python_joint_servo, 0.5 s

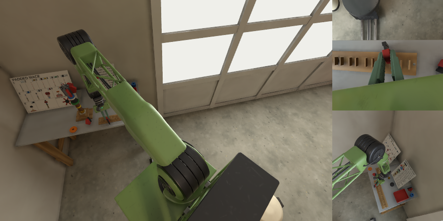R joints 2 74 89 10 47 6, 801 1 46, -48 14 -87, 29 96 0, 15. Torso joints 873. Base. Camera -7 143 1066, 43 -42 -80, -70 -71 0
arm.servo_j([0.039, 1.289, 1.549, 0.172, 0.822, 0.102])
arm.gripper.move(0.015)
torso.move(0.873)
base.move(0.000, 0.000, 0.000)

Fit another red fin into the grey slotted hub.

arm.servo_j([0.015, 1.151, 1.611, 0.097, 0.892, 0.074])
arm.gripper.move(0.008)
